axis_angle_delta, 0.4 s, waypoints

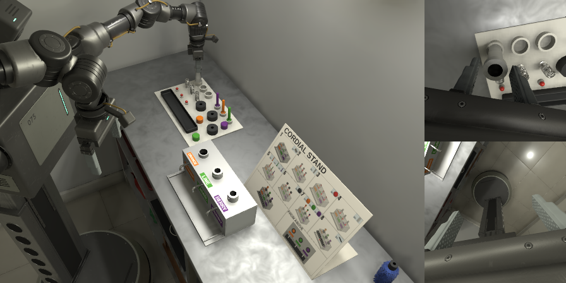R 380 -140 510, 0 0 -100, 0 -100 0, 110. L 364 788 110, 0 0 -100, 29 -96 0, 48. Base. Camera 752 -681 1171, -15 68 -72, 98 21 0

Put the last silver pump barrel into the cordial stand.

right position: 0.0 0.0 0.0
left position: 0.0 0.0 -0.1; gripper: 2.2
base: 0.0 0.0 0.0
